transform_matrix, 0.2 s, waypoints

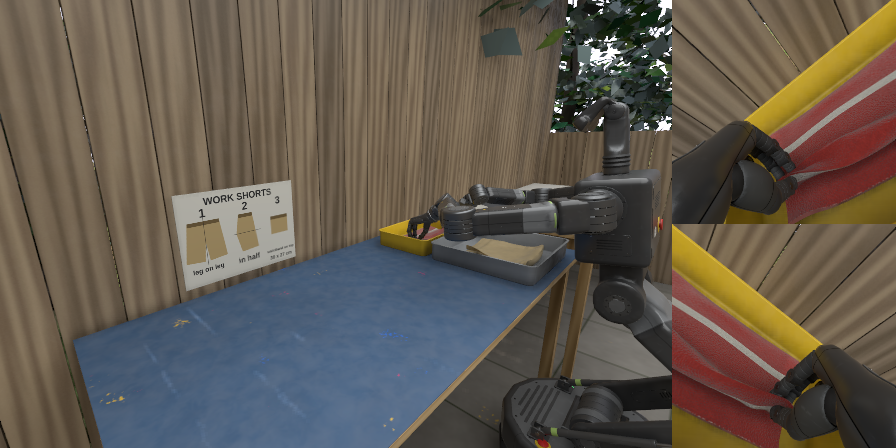R 654 -127 48, 19 0 -98, 98 -2 19, 3, tips 15 35 124, 24 51 126, 4 55 126, -13 48 122, -28 49 109. L 656 108 45, 19 -1 -98, -98 2 -19, 3, tips 17 -40 123, 22 -59 127, 3 -58 126, -13 -50 122, -27 -51 109. Base. Camera -107 1299 491, 71 -66 -26, -69 -73 -3
right matrix: 0.018 0.981 0.193 0.654 1.000 -0.019 0.003 -0.127 0.006 0.193 -0.981 0.048; gripper: 0.003; thumb: 0.015 0.035 0.124; index: 0.024 0.051 0.126; middle: 0.004 0.055 0.126; ring: -0.013 0.048 0.122; little: -0.028 0.049 0.109
left matrix: -0.023 -0.981 0.192 0.656 -1.000 0.021 -0.011 0.108 0.007 -0.192 -0.981 0.045; gripper: 0.003; thumb: 0.017 -0.040 0.123; index: 0.022 -0.059 0.127; middle: 0.003 -0.058 0.126; ring: -0.013 -0.050 0.122; little: -0.027 -0.051 0.109
base: 0.000 0.000 0.000

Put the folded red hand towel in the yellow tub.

right matrix: 0.018 0.979 0.203 0.652 1.000 -0.019 0.002 -0.127 0.006 0.203 -0.979 0.043; gripper: 0.000; thumb: 0.018 0.063 0.113; index: 0.019 0.035 0.119; middle: 0.004 0.046 0.121; ring: -0.013 0.047 0.122; little: -0.028 0.050 0.109
left matrix: -0.023 -0.979 0.203 0.654 -1.000 0.021 -0.010 0.108 0.005 -0.203 -0.979 0.041; gripper: 0.000; thumb: 0.018 -0.062 0.114; index: 0.020 -0.042 0.120; middle: 0.004 -0.048 0.121
